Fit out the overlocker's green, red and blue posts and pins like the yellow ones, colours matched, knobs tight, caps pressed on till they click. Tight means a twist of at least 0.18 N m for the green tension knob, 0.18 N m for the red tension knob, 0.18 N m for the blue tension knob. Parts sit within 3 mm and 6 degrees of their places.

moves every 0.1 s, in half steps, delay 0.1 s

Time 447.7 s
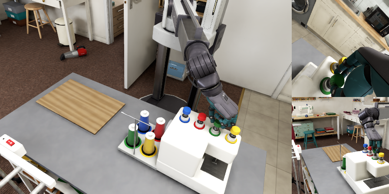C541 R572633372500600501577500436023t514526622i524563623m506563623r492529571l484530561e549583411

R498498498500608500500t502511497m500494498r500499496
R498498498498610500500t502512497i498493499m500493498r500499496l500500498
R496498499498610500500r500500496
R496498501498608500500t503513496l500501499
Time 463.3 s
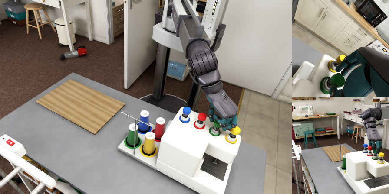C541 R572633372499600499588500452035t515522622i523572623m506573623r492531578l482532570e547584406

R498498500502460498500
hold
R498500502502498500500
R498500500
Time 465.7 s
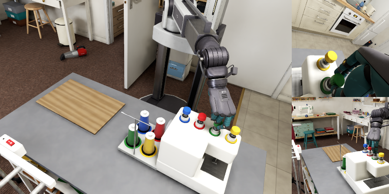C541 R572633372501600501509501400022t514526622i524563623m506564623r492528567l483530558e565584424

R498498498500608500500r500500497
R498498498500608500500r500500497
R496498499500610502500
R496500499502610502500
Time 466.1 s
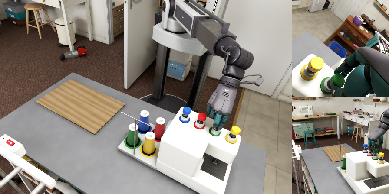C541 R571633371502600500444501417022t514526622i524563623m506563623r492528564l483531557e578584421

R496500499502610502500
R496498501502610502500
R496498501502606500500t505514497
R496498501504592499500
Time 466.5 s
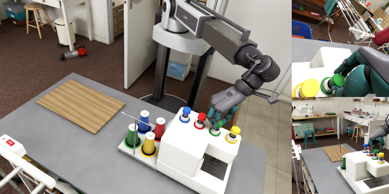C541 R571633372501600499400500492022t514526622i524563623m506563622r492528564l483531557e592583401

R496498501504572499500
R496498499504542501500
hold
R496500499502502500500
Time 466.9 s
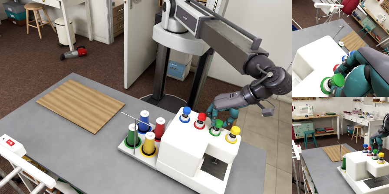C541 R571633372500600499406500534022t514526622i524563623m506563622r492528564l483531557e593583391

hold
Rt504511497i499495499m500497499
Rt501504499i500498500m500499500r500500499
R496500499502494500500t500499500i500501500m500501500r500500499
R498500498500472500500r499500500
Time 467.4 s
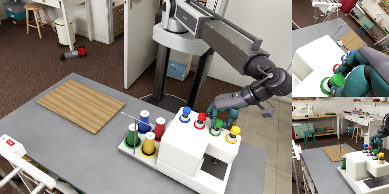C541 R571633372500600499406500534023t514526622i524563623m506564622r492528564l483531557e592583391

R497500496500446500500i500501500m500501500r499500500
R498500498500420500500t500499500i500501500m500501500r500500499
R500498498500402500500t500497500i500503500m500503500r500500499
R500498500500392500500t500494499i500509500m500507500r500500503l500500504
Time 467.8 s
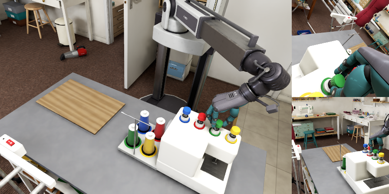C541 R571633371500600500401500490026t514524623i524564623m506565623r492528564l483531557e591584405

R500498500498392500500t501496499i500509500r500499505
R500500500498392500500t501499500i500505500r499502508l500500509
R500500500498390500500t501503500r499501506l500499507
R500500502498392500500l500501507
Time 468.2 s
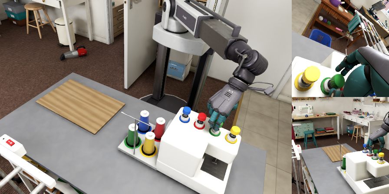C541 R571633371500600501437501422038t515520622i524573623m506572623r492529571l482531563e579584421

R498498502498392498500r500501503l500502506
R498498500498392498500r500501503l500502504
R496500501498392498500r500501502
R496500501500392498500r500501502l500500502
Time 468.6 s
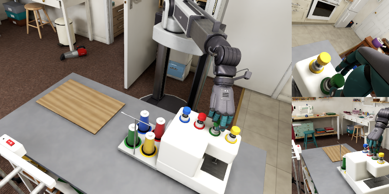C541 R572633372499600500511500401035t515522622i524573623m506572623r492530577l482532569e561584423

R498500500500392498500
R498500502500390498500
R498500502500392498500
R498498500502408498500
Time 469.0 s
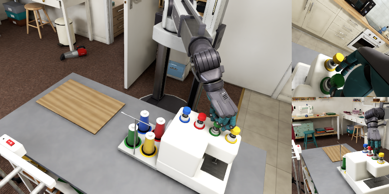C541 R572633372499600499571500430035t515522622i524572623m506572623r492531578l482532570e550584414

R498498500502428500500
R498500502502458500500
R498500502502484498500
hold
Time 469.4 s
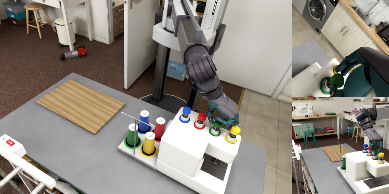C541 R572633372500600499597500476035t515522622i524572623m506572623r492531578l482532570e545584401

hold
Rt500501500i500494499m500499500
Rt500505500i500491499m500495500
hold
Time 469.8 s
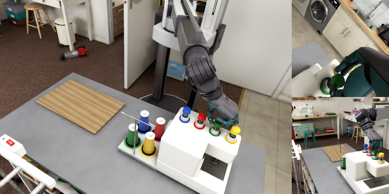C541 R572633372500600500597499476031t515524622i524568623m506571623r492531578l482532570e545584401

Rt500505500i500496500m500495500
Rt500499500i500497500m500495500
Ri500502500m500495500
Rm500495500
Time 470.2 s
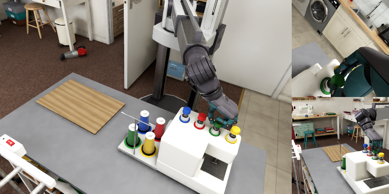C541 R572633372500600500597499476026t515524622i524564623m506565623r492531578l482532570e545584401

Rt500506499i499499500m500500499r500500499
Rt501512497i499495499m500498498r500499496l501500497
Rt501509498i499496500m500499499l502499496
R498498500500504500500t501506499r500499496
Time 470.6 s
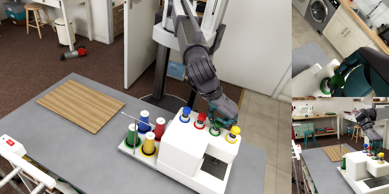C541 R572633372500600500597499476024t515526622i524564623m506565622r492530576l482532568e545584401

R498498498500526500500t501507498m500497499r500499496l501499496
R498500498500552500500t501508498i500496499m500496499r500499496l501499496
R498498498500580500500t501510498r500499496l501500496
R498498498500598500500r500499496l501500496
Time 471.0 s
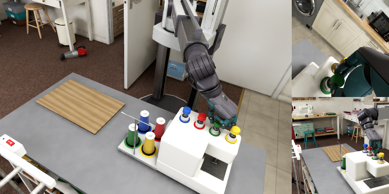C541 R572633372500600500588500452023t515526622i524564623m507564622r492529572l483530564e546584405

R498498498500608498500t502511498i499495499m499496499r500499496l501500497
R498498498498610498500t502512497m499496498r500499496l501500497
R500498498498608500500i499494499m500495498r500499496
R500498498498608500500r500500496l500500498
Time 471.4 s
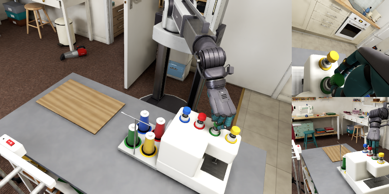C541 R572633372500600501520501402022t514526622i524564623m506564622r492528567l483530559e561584423

R498498498500610500500t503512496l500501498
R498498498500610500500
R498498498500608500500r500501497
R496498499500608502500
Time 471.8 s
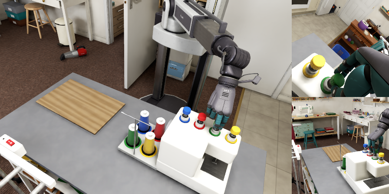C541 R571633372502600500444501417022t514526622i524563623m507564622r492529565l483531557e578584421

R496500499500610502500
R496500499500610502500
R496498499502610500500t505513497
R496498499502608500500
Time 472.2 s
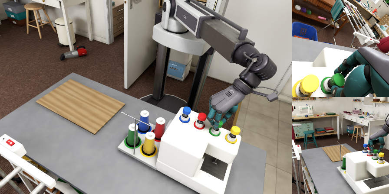C541 R571633372501600499402501482022t514526622i524563623m507564622r492529564l483531556e591584406

R496498499504592499500
R496498499504572499500
R496498499502542502500
hold
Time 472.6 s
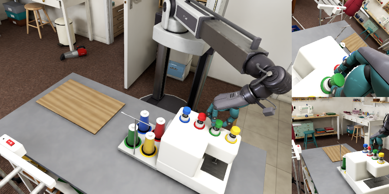C541 R571633372500600499405501531022t514526622i524563623m507564622r492529564l483531556e593583393

hold
hold
Rt503506498i499497499m500498499r500500499
R496500499502494498500t500501500i500501500m500501500r500500501
R495500497502472498500t500499500r499500500
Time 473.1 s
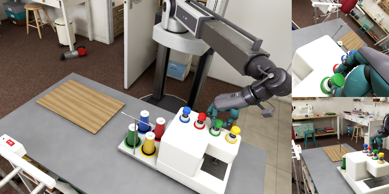C541 R571633372500600500405500532024t514526622i524564623m507564622r493529564l483531556e593584391

R495500497500446500500m500501500r500500499
R498500498498420500500t500499500i500501500m500501500r500500499
R500498500498402500500i500502500m500501500
R500498500498394502500t500495500i500505500m500505500r500500501l500500501
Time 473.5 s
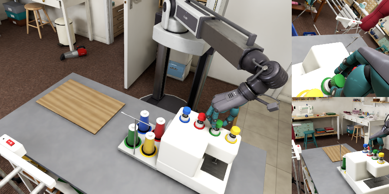C541 R571633371501600500402501480027t514524622i524565623m507566622r492529564l483531556e591584405

R500498500498392502500i500508500m500506500r500500505l500500502
R500500500498392500500t501497499i500506500r499501510l500500505
R500500500498392500500t501500500m500503500l500500507
R500500500498392500500t501502500r499502508l500500510
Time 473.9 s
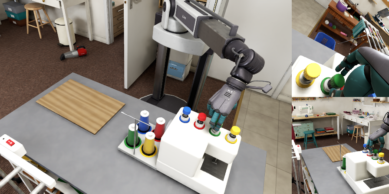C541 R571633371500600500437500422037t515520622i524572623m507572623r492529571l483531560e583584418

R498498500500392498500l499501509
R498498502500392498500t500502500
R498500502498392498500
R496500501498392498500l500501502
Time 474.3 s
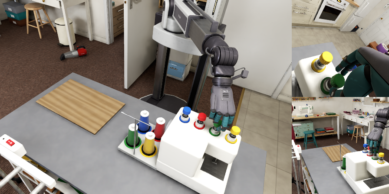C541 R572633372499600500520501402036t515522622i524573623m507573623r491531578l482532569e562584423

R496500501500390498500
R498500500502390498500
R498500502502394498500
R498498502500408498500
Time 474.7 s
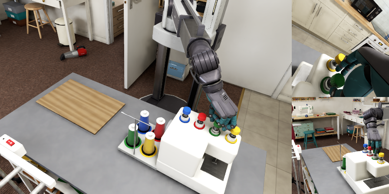C541 R572633372499600500583501445035t515522622i524573623m507573623r491531578l482532570e548584409

R498498500502428498500
R498500500502458498500
hold
hold
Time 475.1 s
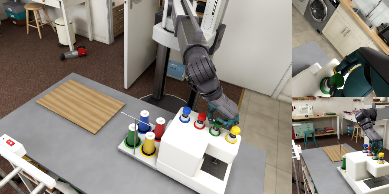C541 R572633372500600499597500476035t515522622i524573623m507573623r491531578l482532570e545584401

R498498500
Rt500502500i500498500m500499500
Rt500505500i500495500m500496500
Rt500505500i500495500
Rt500500499i500494500m500496500
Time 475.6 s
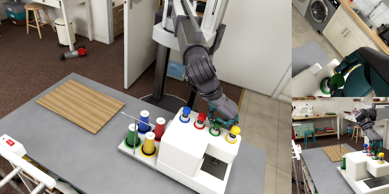C541 R572633372500600499597500476029t515525622i524569623m507570623r491531578l482532570e545584400

Rt500499500i500495500m500496501
Ri500494500m500496501
Ri500494499m500495500
Ri499499500m500494500
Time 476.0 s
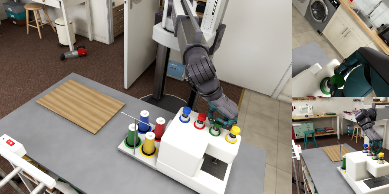C541 R572633372500600500597500476025t515523622i525563623m507564623r491531578l482532570e545584400

Ri499500500m500494500
Rt501508498i499496499m500497498l501500500
Rt502518495i499491498m499493496r500499496l501499497
Rt502525492i498487497m499489494l502499496
R496498501500504500500t502522493i498488497r500499496
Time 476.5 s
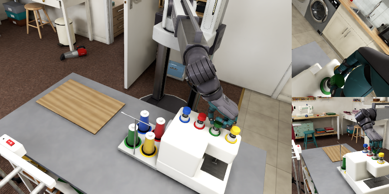C541 R572633372500600500597500476022t515526622i524563623m506563623r491530576l482531568e545584400

R498498500500524500500r500499496l502500496
R498498498500546500500t503522492i498487496m499488495r500499496l501499496
R498498498500570500500t503521493i498488497m499489496r500499496l501499496
R498498498500588500500t504521493r500499496l501499496
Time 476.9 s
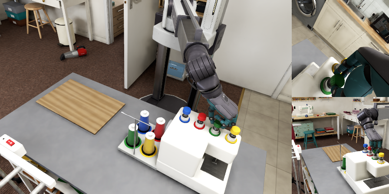C541 R572633372500600500589500454021t514526622i524562623m506562623r492529572l483531563e546584405

R498498498500594498500m500490496r500499496l501500497
R496498499500596498500t505524491i498487496m500488495r500499496l501500497
R496498499500596500500t505527490i497486496m500487494r500499496
R496498499498596500500t506530488i497484495m500485493r500500496l500501498
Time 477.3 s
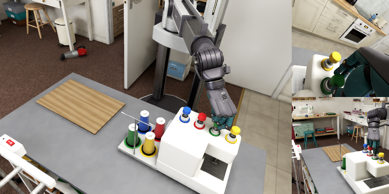C541 R572633372501600501531501405021t513526622i525562623m506562623r492528568l484530558e558584421

R498498498498596500500
R498498498500596500500t507526490i497486496m499487494r500500497
R496498499500598500500t509528489i497486496m498485494r500500497
R496498499500596500500t511530488m499484493
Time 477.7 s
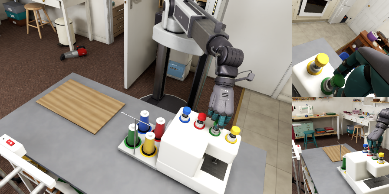C541 R572633371501600500463500407020t510526622i524560622m506563623r492528565l483531557e574584423

R494498501502582500500r500501498
R494498501502564502500m499483492
R494498503500538502500
R494498503t511529487m498482491
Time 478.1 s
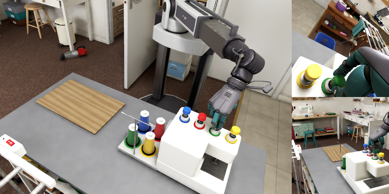C541 R572633371500600499427500432019t511527622i525557622m507564623r492529564l483531556e583584418

hold
hold
R494498503502516500500t512530487
R494498503502530498500
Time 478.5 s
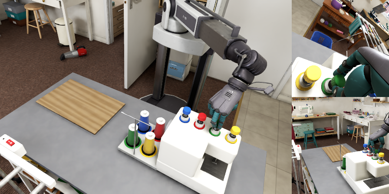C541 R571633371500600499423499437019t512527621i525558622m508564623r492529564l483531556e585584417

R494498503502538498500
R494498503502536500500m497481491
R492498503502524500500
Rt512529488m496480491
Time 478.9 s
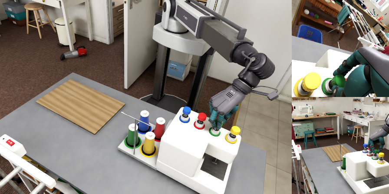C541 R571633371500600499411499455018t512527621i525557622m509564623r492529564l483531556e589584412

R495498505
Rt513530488
hold
Rt509523492i497492498m502487494
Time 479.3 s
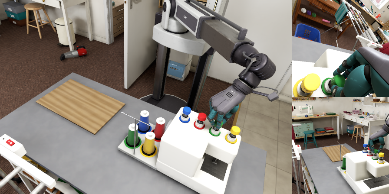C541 R571633371500600499410500456018t514527622i525558622m502562623r492529564l483531556e589584412

Rt502508498i499497499m501497499r500500499
Rt499499500i500499500m501501500r500500501l500500501
Ri499500500m500501500r499500500l499500500
Rt500499500i499500500m500501500r500500499l500500499
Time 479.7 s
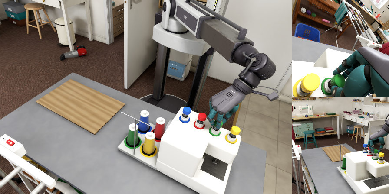C541 R571633371500600499410500456022t513525622i526559622m503564623r492529565l483531557e589584412

Ri499500500m500501500r500500499l501500500
Rt500498499i499502500m500503500l501500500
Rt501495499i500507501m500507500r500500503l500499504
R496498501t501493500i499514501m502509500l500500505
R496480501500494500500t501492500i500519499m502511499r499502509l500501509
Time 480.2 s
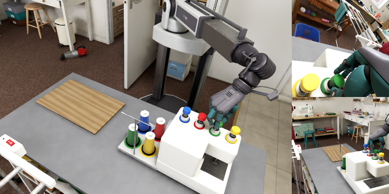C541 R571633371500600500410500457034t514520621i525567624m503571623r492529567l483530559e588584412

R498460502500488500500t501491500i499514499m502511499l500501506
R496448513500482500500t501491500i499511499m501511500r499501504l500501508
R494444523500480500500t500490500i499509500m501511500r500501503
R493446538500480500500t500489500m501511500r500501503l500500504
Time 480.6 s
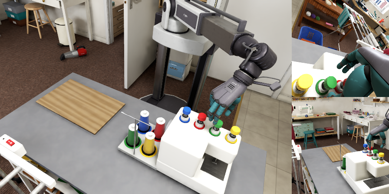C541 R571623374500600500415500447060t515509622i524584623m505585623r491531575l482531567e586575417

R492448548500478500500t500489500i500510499m501511500r500501503l500501502
R491450552500478500500t500489500i500510498m500511500l500501502
R491452550500480500500t500489500i500511497m500511500l500501502
R491458542502482500500t500491500i500510497m500510500
